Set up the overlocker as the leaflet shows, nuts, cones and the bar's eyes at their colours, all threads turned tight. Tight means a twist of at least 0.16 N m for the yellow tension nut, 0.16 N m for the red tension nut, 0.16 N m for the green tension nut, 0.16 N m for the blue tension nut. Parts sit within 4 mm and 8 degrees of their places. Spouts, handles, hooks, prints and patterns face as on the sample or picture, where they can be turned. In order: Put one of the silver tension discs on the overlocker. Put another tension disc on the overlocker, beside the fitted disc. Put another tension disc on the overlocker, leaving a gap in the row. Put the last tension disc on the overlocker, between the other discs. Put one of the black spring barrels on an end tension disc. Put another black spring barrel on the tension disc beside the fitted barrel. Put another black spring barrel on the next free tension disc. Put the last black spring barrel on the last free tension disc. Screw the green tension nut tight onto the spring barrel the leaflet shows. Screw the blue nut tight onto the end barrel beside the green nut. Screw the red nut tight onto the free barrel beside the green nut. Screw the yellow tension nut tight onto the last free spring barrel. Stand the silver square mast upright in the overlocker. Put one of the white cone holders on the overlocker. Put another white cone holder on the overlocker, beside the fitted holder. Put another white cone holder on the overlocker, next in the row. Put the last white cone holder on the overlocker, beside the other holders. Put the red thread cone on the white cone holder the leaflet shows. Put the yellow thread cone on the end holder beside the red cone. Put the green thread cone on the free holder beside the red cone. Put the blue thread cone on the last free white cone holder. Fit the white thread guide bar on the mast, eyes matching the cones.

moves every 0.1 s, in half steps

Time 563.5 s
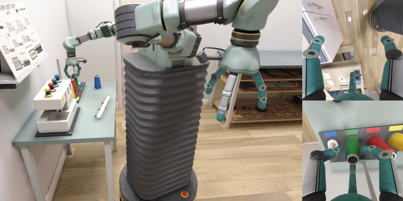C528 R364646619500600500454500411053t500466646i530518647m470517647e429565633 L554565373500600500454500589142t500582647i571459647m429459647e491523395

R509428501
R532434510501498502500
R559444523501496502500
R593464535501494502500
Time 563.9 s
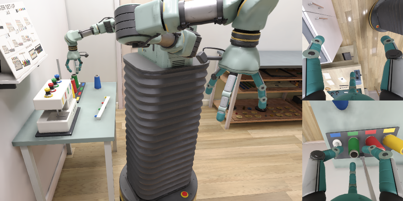C528 R369636621499600500455500411053t500466646i530518647m470518647e434559637 L554565373500600500454500589142t500582647i571459647m429459647e491523395

R615484543501494502500
R630506546500492500500
R633522544499492498500
R625532541498492496500
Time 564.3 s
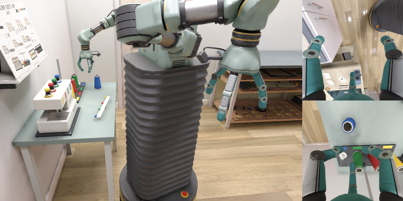C528 R389638628498600500459500409053t500466646i530518647m470518647e447545646 L555565373500600500454500589142t500582647i571459647m429459647e491523395

R610534536498492496500
R580532525
R550530516499496498500
hold
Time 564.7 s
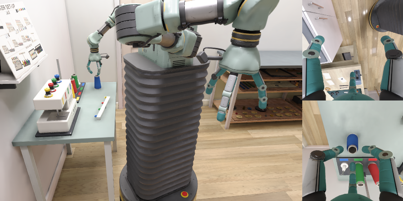C528 R402643632500600500461500408053t500466646i530518647m470518647e453538649 L554565373500600500454500589142t500582647i571459647m429459647e491523395

R510510502
hold
hold
hold
R502510499
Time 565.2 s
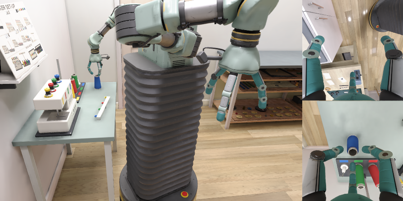C528 R402644633500600500462500408053t500466646i530518647m470518647e453539649 L554565373500600500454500589142t500582647i571459647m429459647e491523396

R500524500
R500540500
R500546500
R501548497
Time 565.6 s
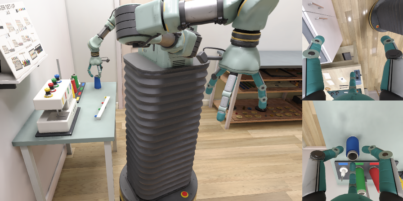C528 R402651632500600500462500408053t500466646i530518647m470518647e451542648 L554565373500600500454500589142t500582647i571459647m429459647e491523395

R502542499
R504528498
hold
hold
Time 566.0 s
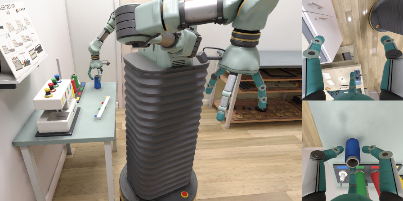C528 R402656632500600500462500408053t500466646i530518647m470518647e448545647 L554565373500600500454500589142t500582647i571459647m429459647e491523395

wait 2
Rt500504500i496497500m504497500
hold
Rt500504500i496497500m504497500
Rt500504500i496497500m505497500
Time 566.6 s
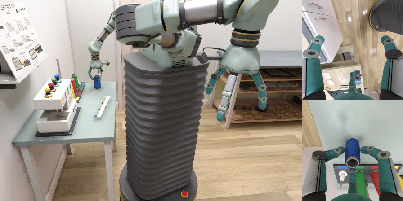C528 R402656632500600500462500408045t500469646i527515647m473515647e448546647 L554565373500600500454500589142t500582647i571459647m429459647e491523395

Rt500504500i496498500m505498500
Rt500504500i496498500m505498500
Rt500504500i496498500m502499500
Rt500504500i499500500m500500499
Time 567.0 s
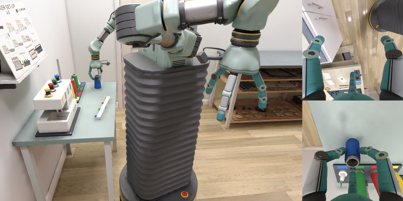C528 R402656632500600500462500408038t500473646i523513647m477514647e448546647 L554565373500600500454500589142t500582647i571459647m429459647e491523395

Rt500506498i490495496m511494496
Rt500513494i481489490m521488489
Rt500514494i480488490m521488490
hold
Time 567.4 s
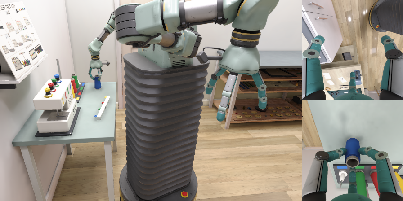C528 R402656632500600500462500408034t500475646i522513646m479512646e448546647 L554565373500600500454500589142t500582647i571459647m429459647e491523395

Ri481489491
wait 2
R498482501
R492468501
R472448505500502500500
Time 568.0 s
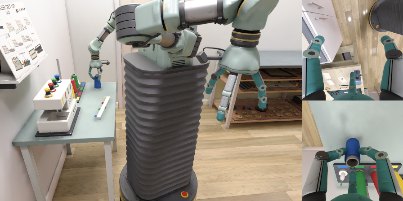C528 R402654633500600500462500408034t500475646i522512646m479512646e449545647 L554565373500600500454500589142t500582647i571459647m429459647e491523395

R449438508500504500500
R422428515500506500500t500515493i480489490m520489490
R406424518502506499500t500517492i478488488m522487488
R395422518502508499500t500519491i475486486m524486486
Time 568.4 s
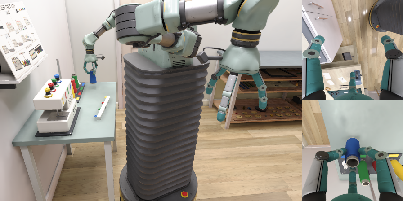C528 R391644635500600500459500409034t500475646i522513646m479512646e448545647 L554565373500600500454500589142t500582647i571459647m429459647e491523395

R393424519t500520491i474485485m526485485
R391428519500508500500t500519491
R396438520
R405460516500506500500e430550447
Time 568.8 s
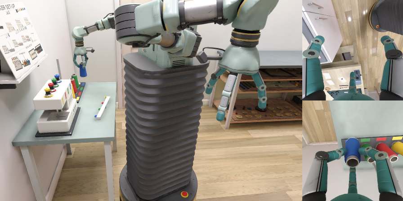C528 R372632638501600500456500410033t500475646i522513646m479512646e440553642 L554565373500600500454500589142t500582647i571459647m429459647e491523395

R421484513501504502500e434546445
R445504508
R470514506
R488512503
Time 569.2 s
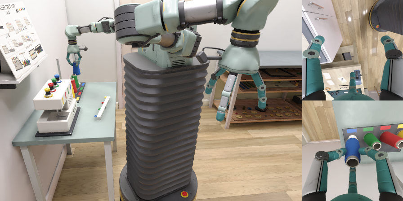C528 R361632640501600500454500411033t500475646i522513646m479512646e430560634 L554565373500600500454500589142t500582647i571459647m429459647e491523395

R499506503
hold
hold
hold
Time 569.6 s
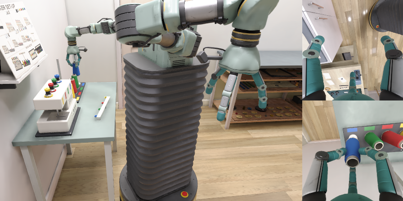C528 R361633640500600500454500411033t500475646i522513646m479512646e430560634 L554565373500600500454500589142t500582647i571459647m429459647e491523395

R501512497
R500530496
R501550497
R502558499
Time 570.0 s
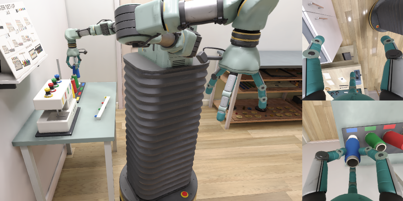C528 R360639640500600500454500411033t500475646i522513646m479512646e429562632 L554565373500600500454500589142t500582647i571459647m429459647e491523395

R504560500
R504556498
R504544498
R504530498
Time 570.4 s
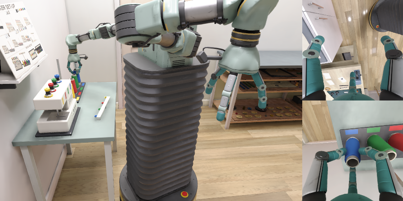C528 R360648640500600500454500411033t500475646i522513646m479512646e427567630 L554565373500600500454500589142t500582647i571459647m429459647e491523395

R502516499
hold
R502502499
hold
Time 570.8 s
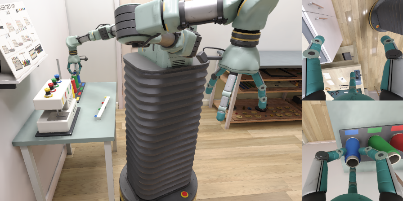C528 R360650640500600500454500411033t500475646i522513646m479512646e427569629 L554565373500600500454500589142t500582647i571459647m429459647e491523395

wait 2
R504496498t500515494i480488490m519489491
Rt500505498i493496497m507496497
Rt500499500i501500500m499500500
Rt500498500i502501500m498501500
Rt500497500i502502500m498502500
Rt500497500i503502500m497502500
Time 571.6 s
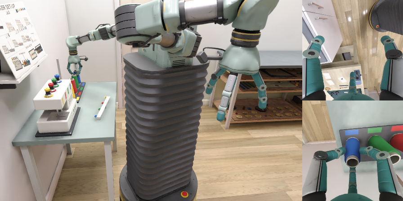C528 R360650640500600500454500411039t500472646i524514646m476514646e427569629 L554565373500600500454500589142t500582647i571459647m429459647e491523395

Rt500497500
Rm497502500
Ri502501500
Rt500499500m498501500
hold
hold
Rt500499500
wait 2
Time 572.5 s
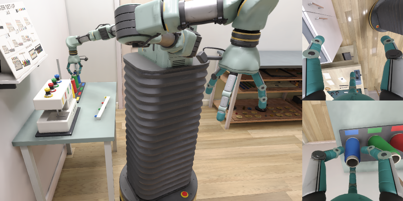C528 R360650640500600500454500411047t500468646i527516646m473516646e427569629 L554565373500600500454500589142t500582647i571459647m429459647e491523395

R502476499
R504454498
R504432498
R507426495500496500500
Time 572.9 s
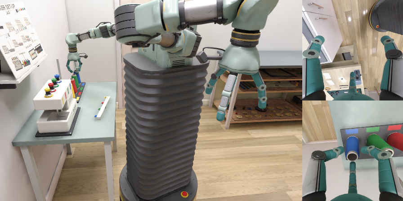C528 R361644640500600500454500411047t500468646i527516646m473516646e428566631 L554565373500600500454500589142t500582647i571459647m429459647e491523395

R519434479499482503500
R537448459499464503500
R560464432499448503500
R578480411499438503500
